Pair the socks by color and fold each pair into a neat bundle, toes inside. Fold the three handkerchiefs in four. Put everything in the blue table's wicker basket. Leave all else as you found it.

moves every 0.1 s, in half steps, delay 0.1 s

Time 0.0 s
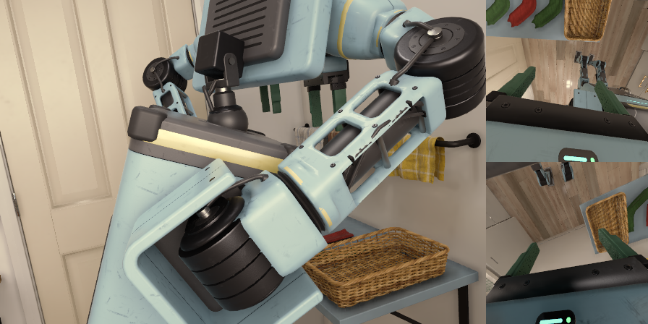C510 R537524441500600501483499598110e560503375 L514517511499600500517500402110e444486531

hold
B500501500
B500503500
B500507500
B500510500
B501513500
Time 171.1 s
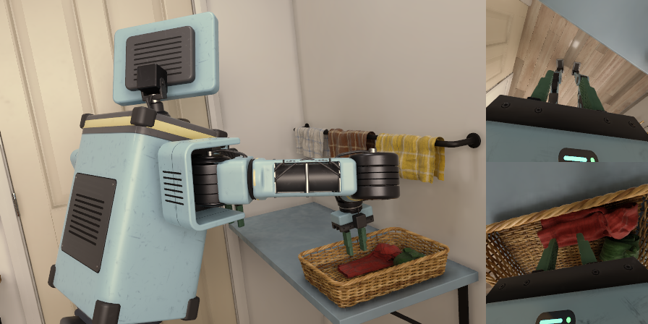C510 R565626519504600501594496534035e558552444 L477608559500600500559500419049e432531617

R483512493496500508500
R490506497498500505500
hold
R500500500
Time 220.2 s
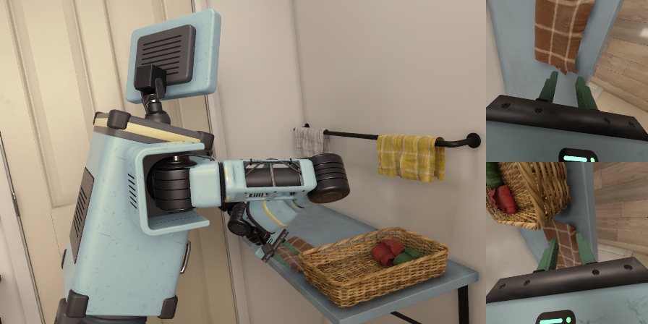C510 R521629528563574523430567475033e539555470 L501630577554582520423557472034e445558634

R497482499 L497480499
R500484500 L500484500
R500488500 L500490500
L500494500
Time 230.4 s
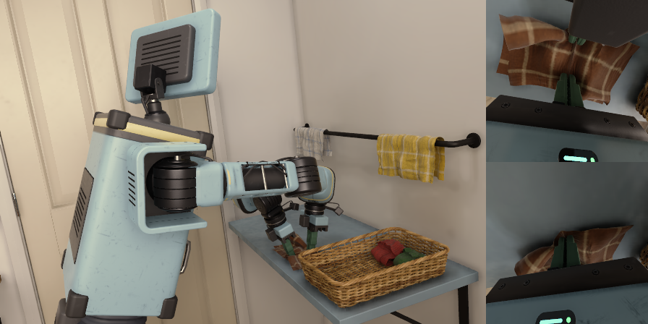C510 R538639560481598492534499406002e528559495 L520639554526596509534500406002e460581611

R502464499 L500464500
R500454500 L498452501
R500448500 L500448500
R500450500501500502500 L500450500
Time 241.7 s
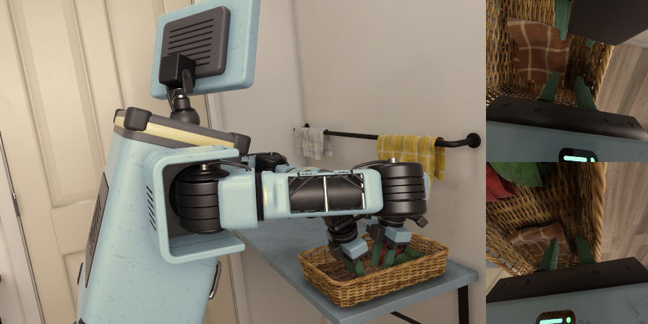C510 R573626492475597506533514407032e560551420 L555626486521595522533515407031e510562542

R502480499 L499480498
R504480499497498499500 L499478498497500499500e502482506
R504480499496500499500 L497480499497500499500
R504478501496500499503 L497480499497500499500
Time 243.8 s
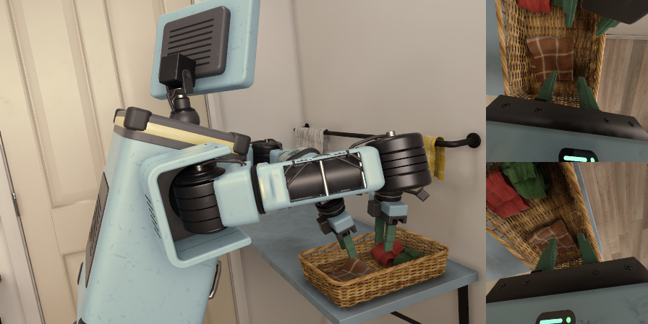C510 R577610491492599508509509401038e560539415 L552611491529594518513515402040e509552554

R510484499503532484504 L492486526508526497500
R510484499503534484500 L492488526508526497500
R510484499502534482500 L492488526508526497503
R510486499502532482500e497474497 L492488526508526497500e489478529
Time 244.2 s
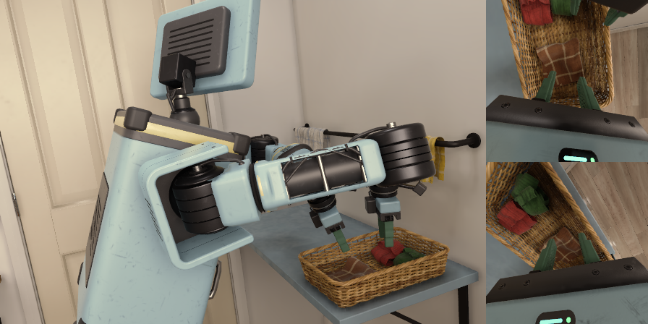C510 R579606491507599510485511402042e560534412 L550608497534593517494520402043e507549561

R510488499503532484503e496474501 L492490526508526499500
R511488500503532484500 L492488526510526499500
R511488500505532483500 L494488525511526496503
R510488503513528483500 L497488528516524492500
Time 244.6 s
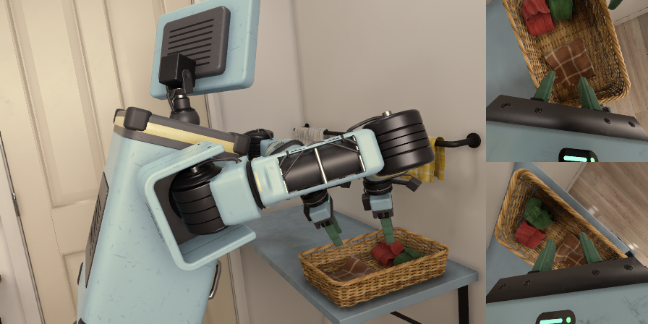C510 R582604491522597510464517408045e559530412 L548606503539591516475527407046e504544567

R510488505519524483500 L500488532522522490500
R513490506524522483500 L505486532526520489500
R513490506524520483503 L511486537526520489500
R511490507524520483500 L518488538526522489500
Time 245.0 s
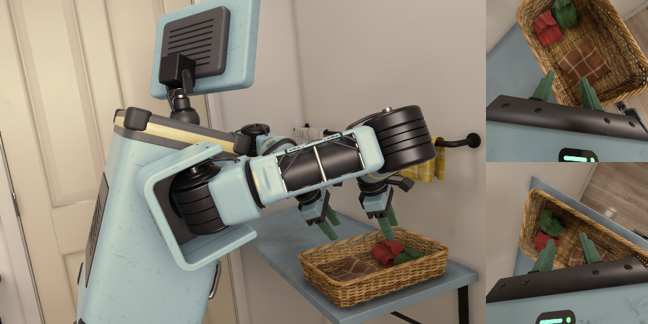C510 R584601492537591519451536420045e559530408 L549603510549584523463544418046e502539570

R511490509523522481500 L520488540528522488503
R513490508523522481500 L523486541528520488500
R513490508524522483500 L526486540526520489500e491472510
R513488508524522483500 L528486539526522489500
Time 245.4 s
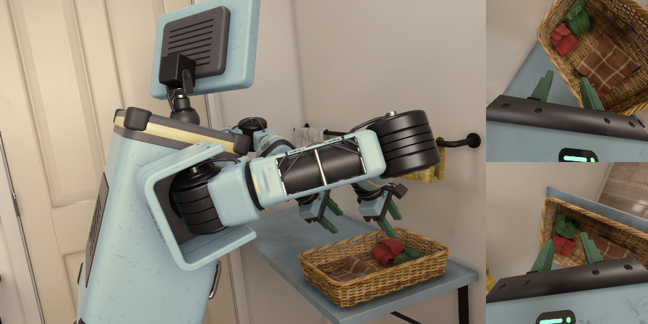C510 R587599494552581527446556437048e559532405 L554600518560574530455562436049e501534572

R513488508523522481503 L530486538528522488500
R513490506523522481500 L530486538527520486500
R513490508525520481500 L531486536525522487503
R515488507525520481500e503518508 L531486534526522489500
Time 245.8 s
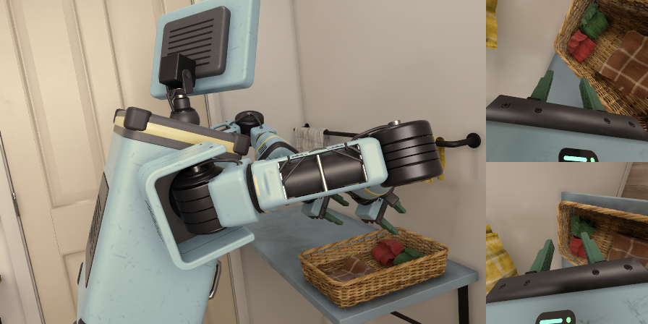C510 R590596496567567531446573458051e559537405 L560597527572561533453578458051e498530575

R515488507523520481500 L530486532526520489500
R515488506523520481500 L529484528524518485500
R515488506522516478500 L528486526523516481500
R515484507518508473503 L528486524519510476500e500498500
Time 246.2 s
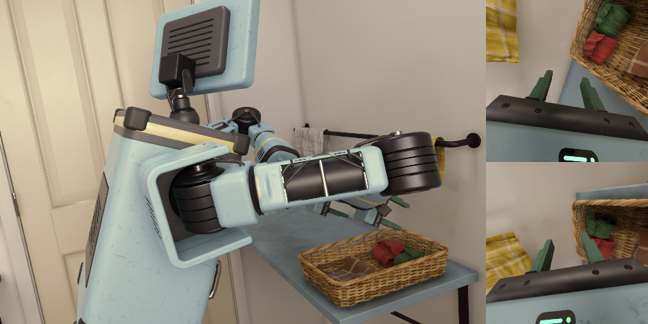C510 R593593497580551531453586480051e560542408 L567594534582547531457588481052e496528577

R516484509512502468500 L528484524514502472500e505508496
R516484509512500466500 L527482522510500469500e504532505
R516484509513500466500 L525484523510500469503e499550515
R517482511513500464500 L525484523512500466500e497554516
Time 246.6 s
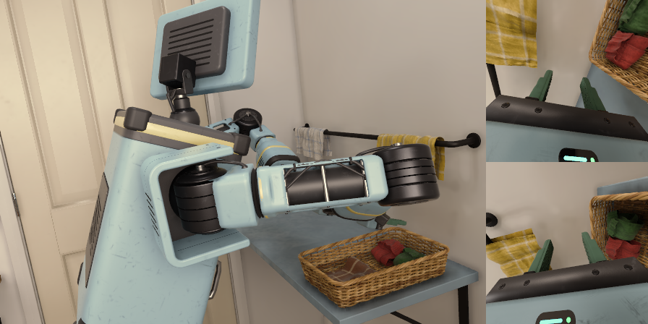C510 R596590499590527533475596491054e560547411 L573591539591525533476597492052e497534578

R517482511513500464500 L524482521512500466500e498552511
R516486509513500466500 L524484521512500468500e497554510
R516482509513500466500 L524482521512500468500e496550508
R517480511512500466500 L524482519512500468500e501540497
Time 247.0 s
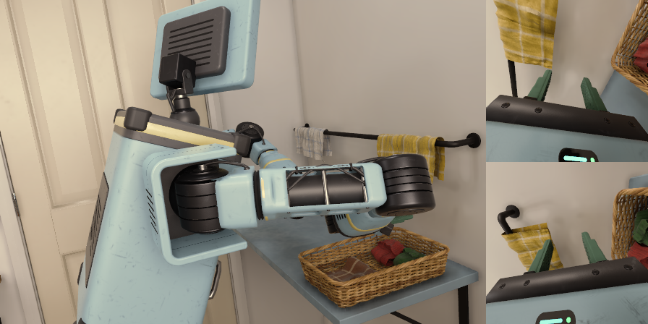C510 R600586501594498534501600501054e560552416 L579587544594499534500600501055e496545581

R515484512512500466503 L524486515510500469500e502540495
R514484510512500468500 L524486513510502469500e501544496
R513486508509500471500 L518488511510502473500e499544496
R511488507507500478500 L513488508508500480500e500530494
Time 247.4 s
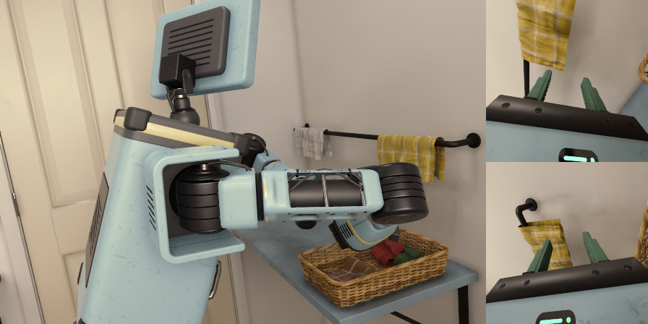C510 R603582503590473533526596509057e559556421 L584584547591475533524597509055e496554580

R506492504506500485500 L510494505506500485500
R503496501504500492500 L505496502
hold
hold
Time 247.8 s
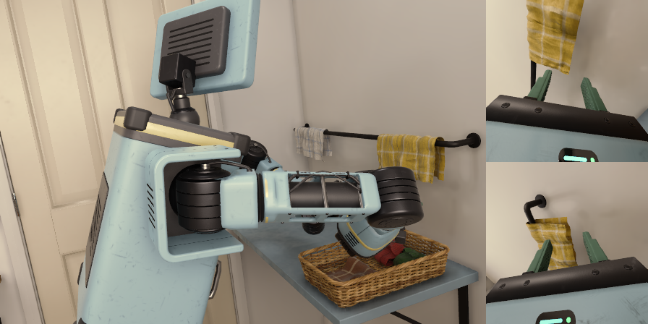C510 R604581504587463532535593513057e559558423 L586582548588466532532594512055e496557579

hold
R507494502501500496500 L508496506501500496500
R514484504502500493500 L518492509503500490500
R520476508503500490500 L527486512504500488500
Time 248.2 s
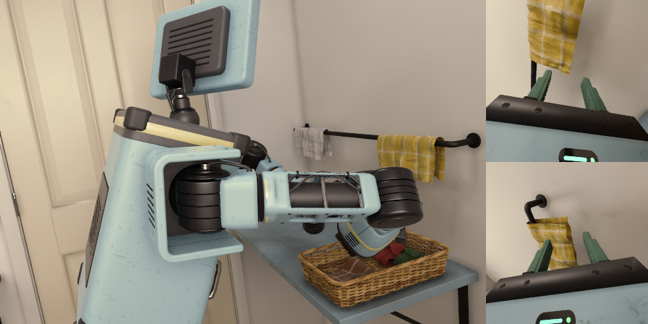C510 R605580504586461532537592513057e559558423 L587582549588464532534593512055e497557578

R526470508504502488500e499490515 L532482512506500485500
R529472509503502490500e500488517 L532478512506500487500
R531474510504500492500 L532478514503498490500
R529476511502498493500 L531476510502500493500
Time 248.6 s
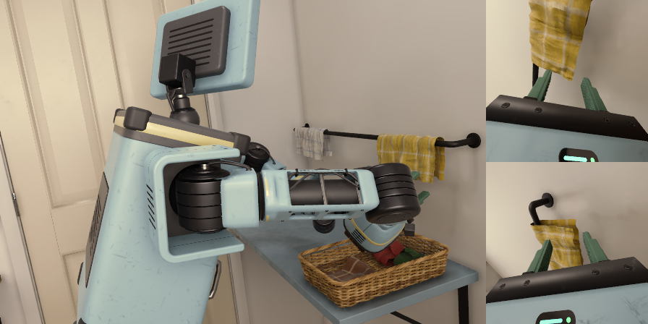C510 R611574506583454530544589515057e559556427 L594578552583454530543589516055e499559574

R527478510502500495500 L526478508502500495500
R520484508501500497500 L520484508
R513490506501500497500 L513488506501500497500
R508494504
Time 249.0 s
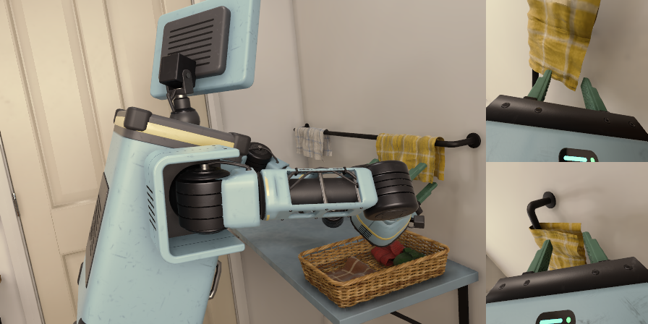C510 R616569508582450530547587517057e558555428 L599573554582451530546587517055e500558572

R503498501 L502498499
hold
L500500500
R500500500500500500490 L500500500500500500491
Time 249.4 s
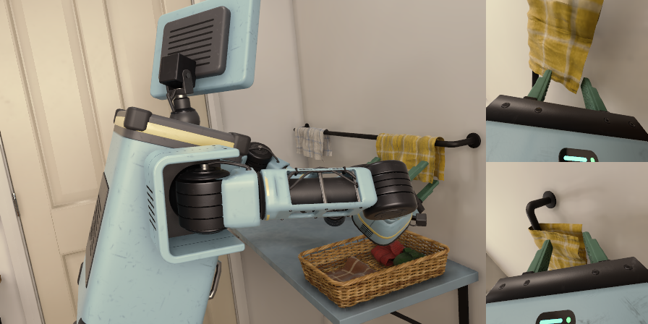C510 R617569508581450529547586517057e558555429 L600573554581450530547587517055e501558572

R497500499
R497500499500500500483 L497500499500500500489
R497500499 Le502494499
R497500499500500500490 L497500499500500500491
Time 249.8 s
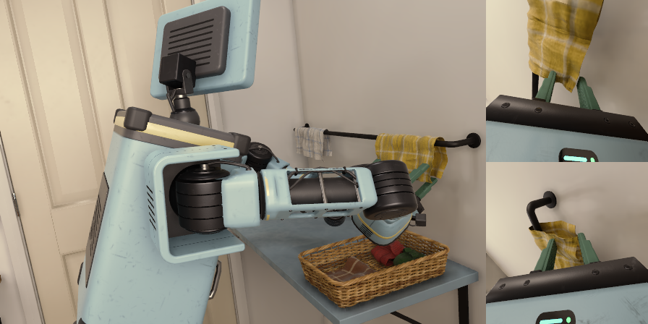C510 R616569508581450529547586517037e558555428 L600573554581450530547587517037e501558572

R496500499 L497500499
R496500499500500500490 L496500501500500500490
R496502499 L496500501
R497502497500500500491 L497500499500500500491
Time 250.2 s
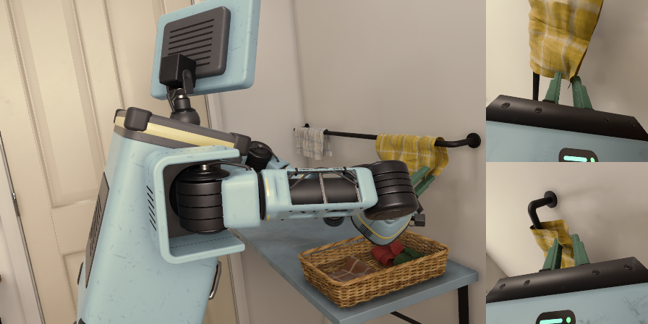C510 R615569508581450529547586517017e558555428 L599573554581450530547587517018e501557572

R497500497500500500492 L497500499
R497500499500500500493 L497500499500500500491
R497500499 L497500499
R496500499 L497500499
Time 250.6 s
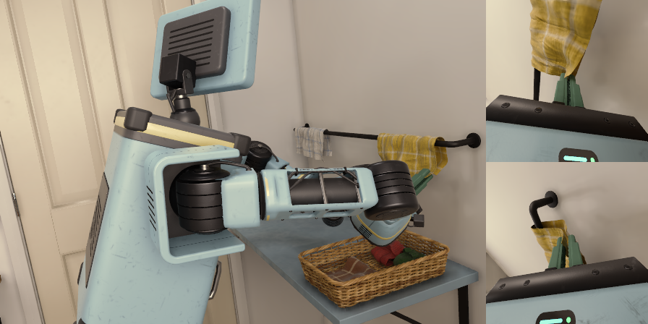C510 R615569508581450529547586517002e559555428 L598573554581450530547587517002e500557573

hold
hold
hold
hold
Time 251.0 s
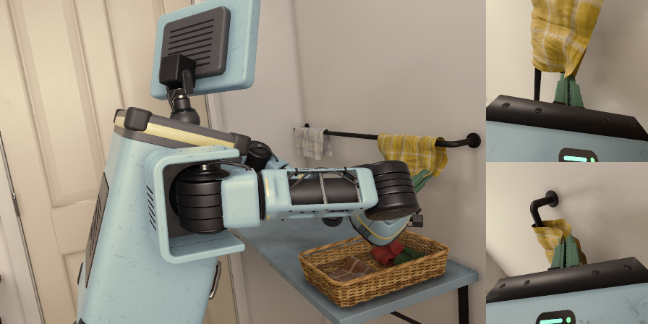C510 R614569508581450529547586517002e559555427 L598573553581450530547587517002e500557573

hold
R499492498496500508500 L495490498498500507500
R495482498494500515500e506468485 L492480496494500515500
R488470496492500520500 L487466498492500520500
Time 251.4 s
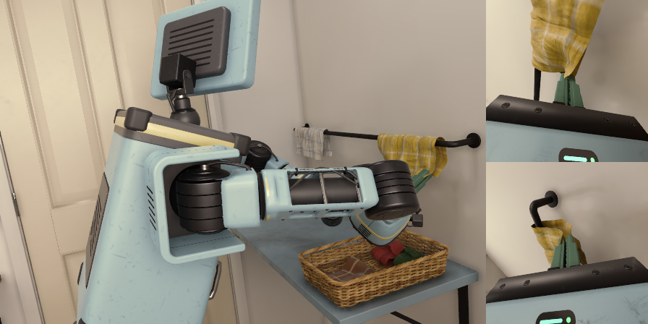C510 R614568507583453530544588516002e559552425 L598571553583453530544589516002e499554575

R483470495490500527500 L482464496490500525500
R483468493489500529500 L479462495488500527500e478442533
R478470493489500529500 L476466491489500529500e478442529
R474472492491500529500 L472470493491500529500e476446528
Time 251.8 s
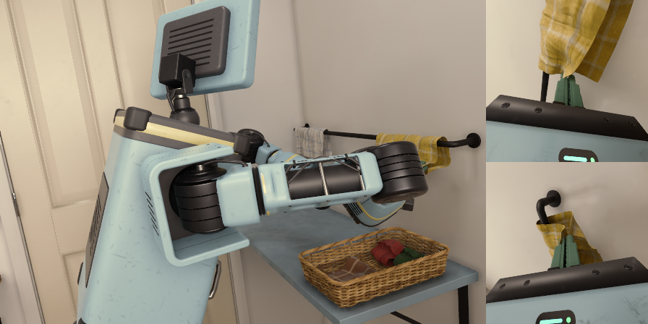C510 R611561506591473533526596509002e560542418 L593563552590472533526596509002e494542583

R471478491489500529500 L470476492491500529500
R471478491488500527500 L470476492488500527500
R469484490489500529500 L467482490489500529500
R462486488491500529500e493460481 L461484490489500529500
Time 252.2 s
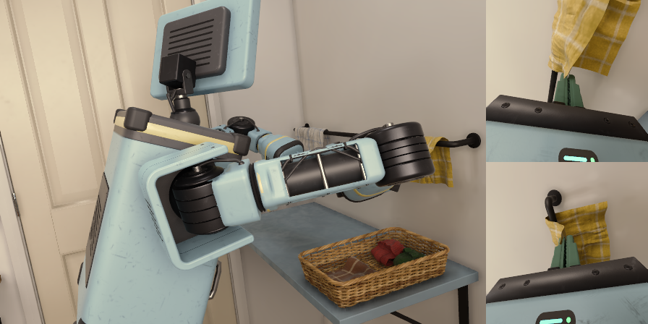C510 R604556504594496534504600501002e559534412 L586558550594495534505600501002e489532588

R457486487491500529500 L456486490489500529500
R451488487489500529500 L450488490489500529500
R447490487489500529500 L448490491489498529500e474460511
R444490486489502529500 L444490490489498529500e474458509
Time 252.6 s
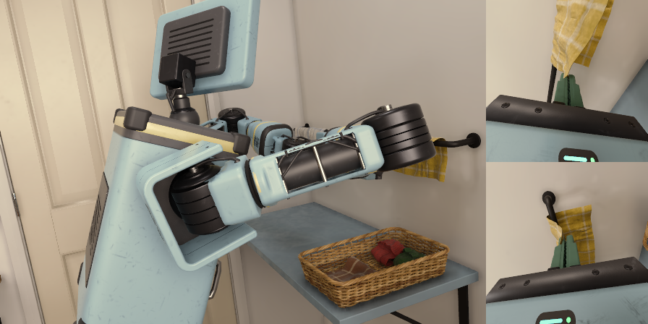C510 R594553501592519534482598493002e558526409 L576555547593519533483598493002e483524591

R442492484489502529500e495482498 L441494489489500529500e470464510
R438494486489500529500e491468499 L438496487489500529500
R437502484489500529500e492468501 L437502488489500529500
R435498484491500529500 L437500488489500529500
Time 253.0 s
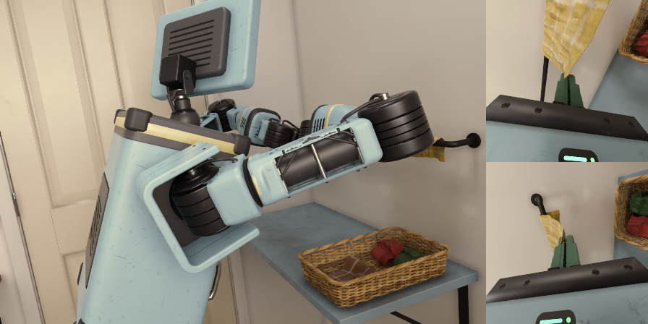C510 R581552498586541531462591486002e556519408 L562554545586540531462591486002e476516593

R435512484489500529500 L435510489489500529500
R433514485489500529500 L434516487489500529500
R431518484489502529500 L432520486489500529500
R428524483489502529500 L427524485490500531500
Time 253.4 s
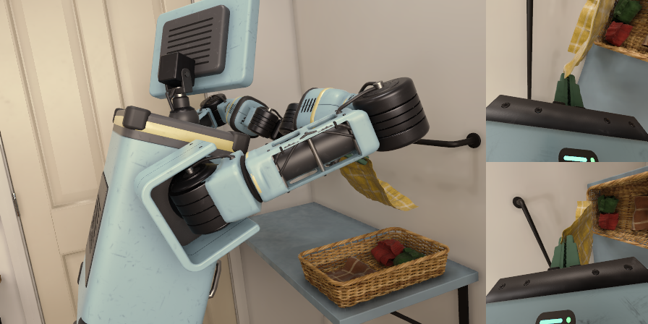C510 R566554495575561527443579479002e555518409 L548556542575560527443580479002e471514596

R426528483489500529500 L425528486489500529500
R431530484490500527500e496490514 L430532486490498527500e489502506
R437530484491500524500 L438532487491498524500e489496504
R449524488492500520500 L450524490494500519500
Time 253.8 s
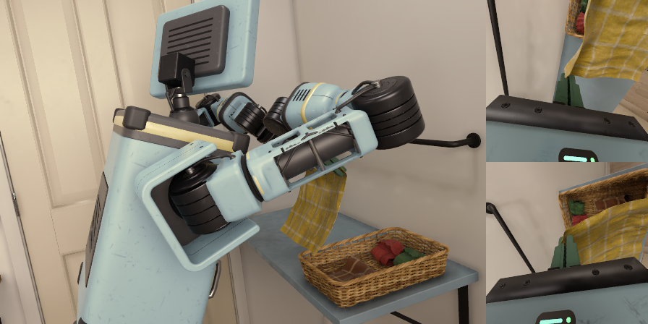C510 R551560491561576522428565474002e555517412 L532563539561576522428565473002e468513597

R463518492494500513500 L463516492496500514500
R482508496496500508500 L482508496496500508500
hold
hold
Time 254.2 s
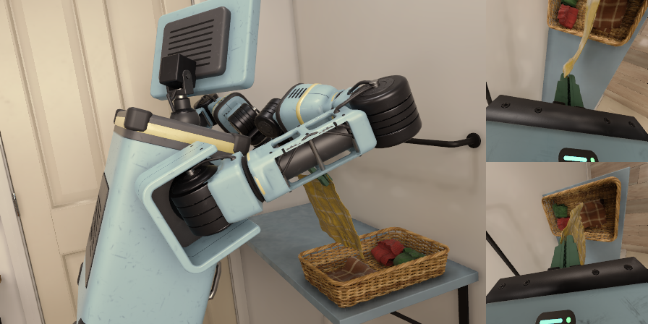C510 R544563489554582519423557472002e555517414 L525565537554582519423557472002e467513598

hold
hold
hold
L500502500
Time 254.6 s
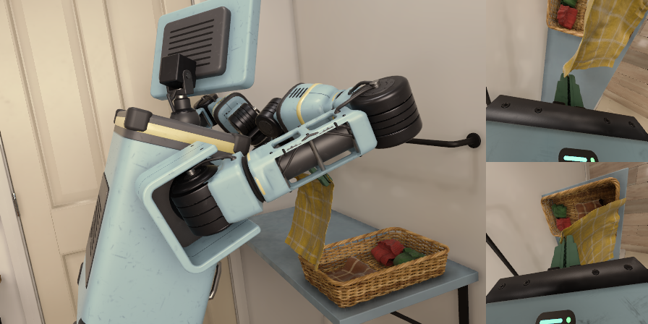C510 R544563489554582519423557472002e555517414 L525565537554582519423557472002e467513598

hold
L500500500
hold
hold
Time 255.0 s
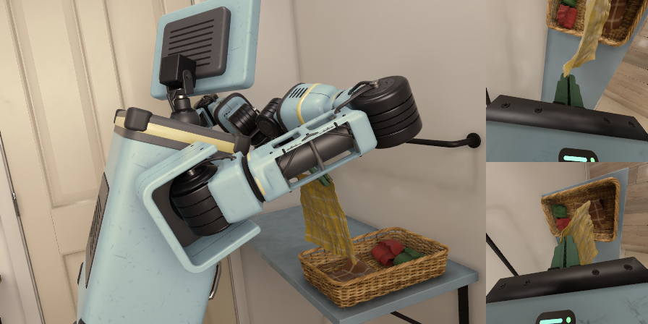C510 R544563489554582519423557472002e555517414 L525566537554582519423557472002e467514598

hold
hold
hold
hold
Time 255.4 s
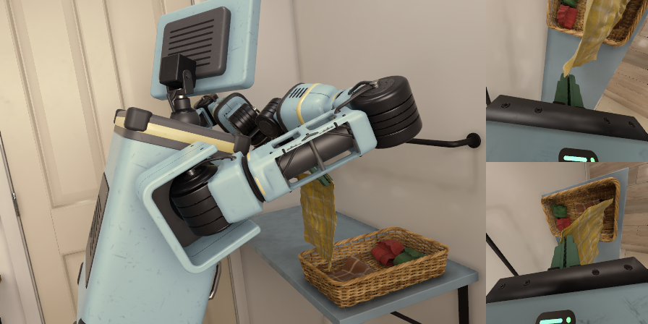C510 R544563489554582519423557472002e555517414 L525566537554582519423557472002e467513598

hold
hold
hold
hold
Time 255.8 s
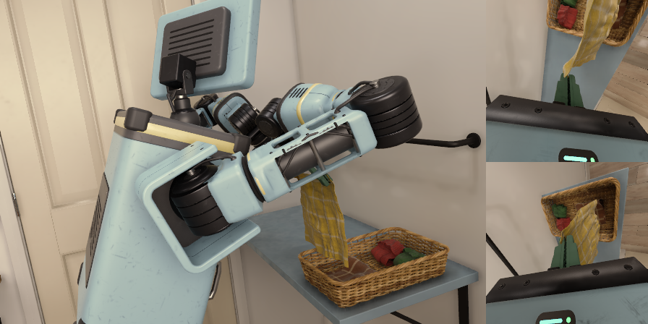C510 R544563489554582519423557472002e555517414 L525566537554582519423557472002e467513598

B500501500
B499504501
B498510503
B497517505
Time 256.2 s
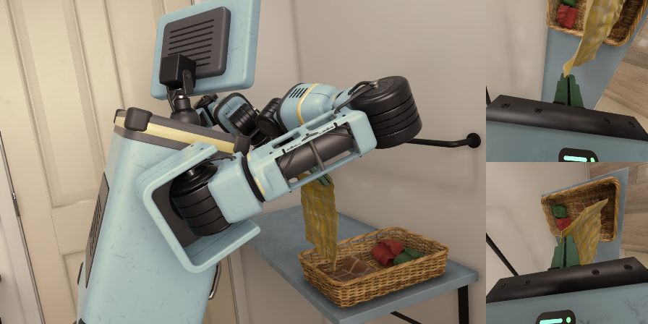C510 R544563490554582519423557472002e555517416 L525566538554582520423557472002e465513600

B496523506
B494527508
B493531509
B493533509
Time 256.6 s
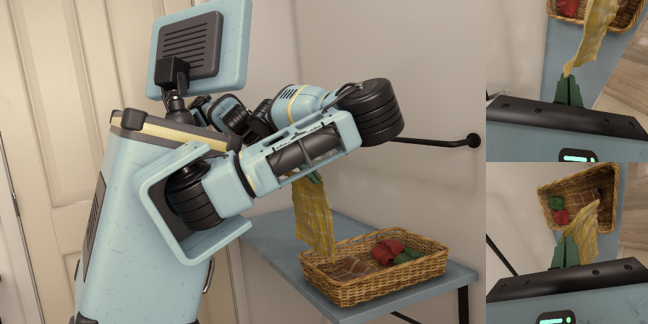C510 R537563502553582520424557470002e549517428 L517566549554582521424557470002e455513610

B494534509
B494534510
B493533510
B494530508
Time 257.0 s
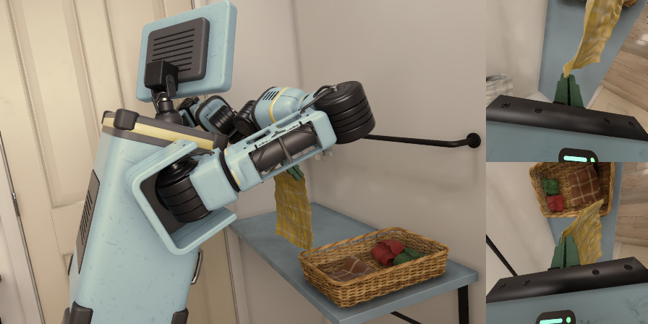C510 R528563517553582522424557468002e542517444 L506566564553582522425557468002e443514623

B495526507
B496521506
B497516505
B498510503
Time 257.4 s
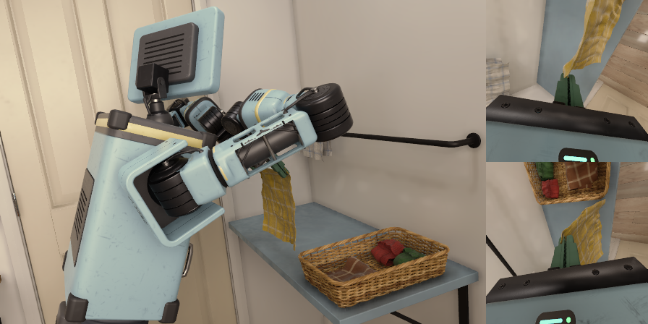C510 R520563529552582523425557466002e537517454 L498566575553582523426558466002e434514631

hold
hold
hold
hold
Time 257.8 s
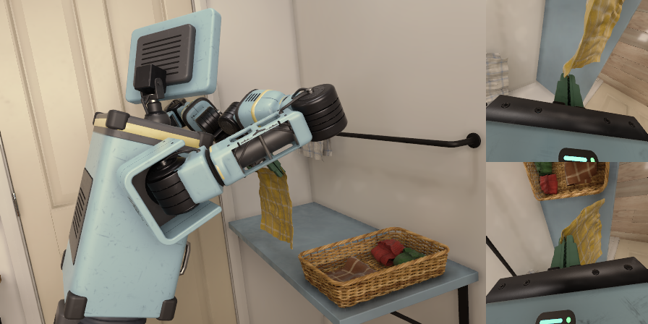C510 R519563530552582523425557466002e536517455 L497566576553582523426558466002e434513632

hold
hold
hold
hold
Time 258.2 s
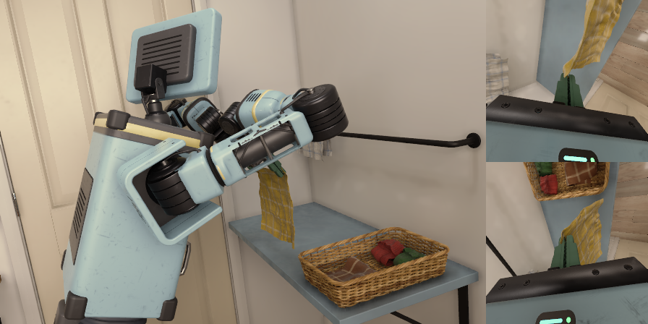C510 R519563530552582523425557466002e536517455 L497566576553582523426557466002e434513632

hold
hold
hold
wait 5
R489512498498502505500 L491510499498502505500
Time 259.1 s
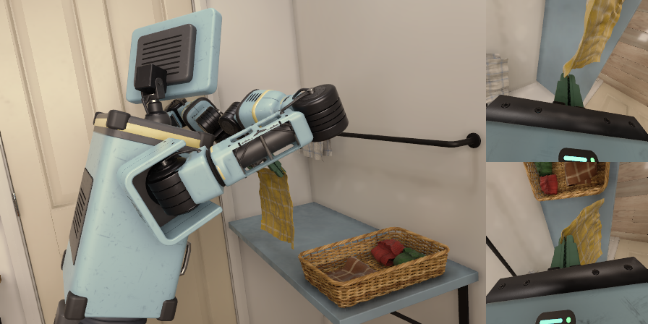C510 R519563530552582523425557466002e536517455 L497566576553582523426557466002e434513632

R475526494496504512500 L485522499496504512500
R463538492493506517500 L478536499493506517500
R459548491492508520500 L474546498492508520500
R464556493491508522500 L477552500491508522500
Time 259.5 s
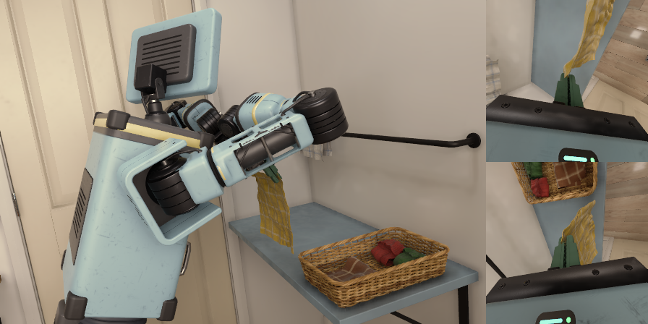C510 R513570529545587518419548467002e537521459 L493571576545587519419549467002e433518634

R473558497493506522500 L482554502493506522500
R483558500494504515500 L488558502494504515500
R492560501496502508500 L492560503496502508500e505526507
R494562502 L493562505499500504500
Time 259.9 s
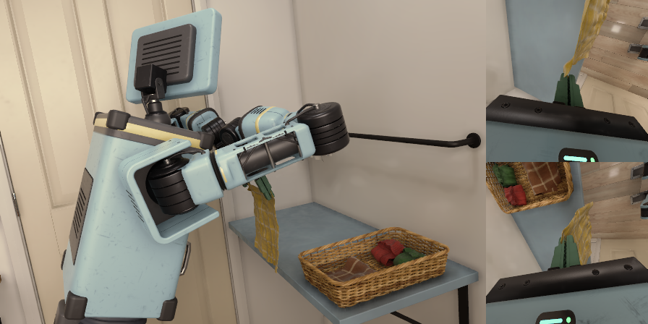C510 R508583528534593512412536468002e539529462 L489584576534593512413536468002e433524636

R497562503499500504500 L497562503499500504500
R508560504501500502500e504532501 L508562504
R519558506501500497500 L520558508501500497500
R529550509502500495500 L527550512502500493500
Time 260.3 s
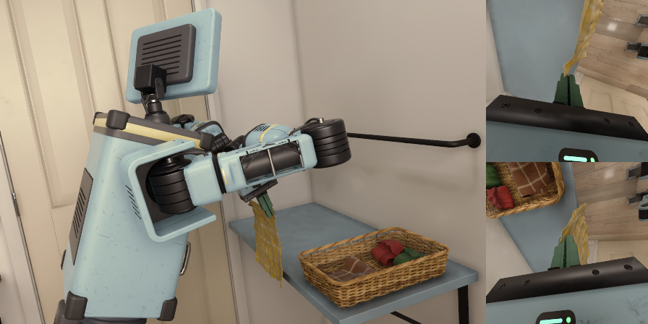C510 R509596529533594512412535468002e540537463 L490597577532594512412534468002e436532637

R536540513502500495500 L536540513502500493500
R546530518504500492500 L546530518502500493500
R556524521503500490500 L556524521503500490500
R560520521503500490500 L558522522505500490500e518508492
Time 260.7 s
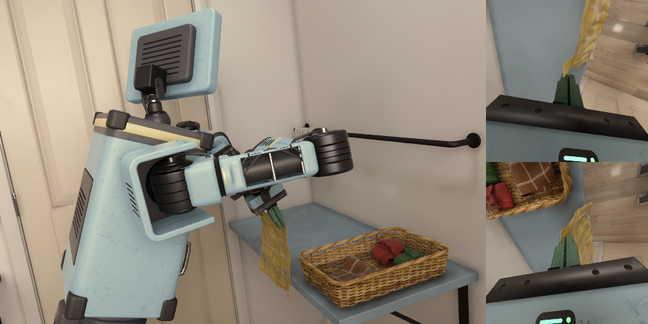C510 R518605532537592514414540469002e540542462 L499605581537592513414540468002e439537636

R558520522505500490500 L558520522505502490500
R558520520505500490500 L558518520505502490500
R556520521505500490500e500506500 L556518521502500489500
R556518521504500488500e501504502 L557518523504500488500
